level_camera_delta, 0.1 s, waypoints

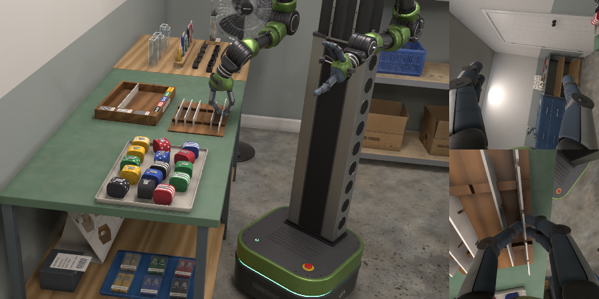R 48 806 1963, 11 99 -2, 99 -11 -9, 0, tips 0 -9 146, 12 8 147, -12 8 147. L 328 502 1606, -64 -18 -75, -11 98 -14, 126, tips 0 75 145, 12 -74 147, -12 -74 147. Base. Camera 845, 3 44 90, 100 -7 0

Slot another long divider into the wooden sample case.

R500500500t500521488i500484492m500485492 L499500500500500500500 B500500500
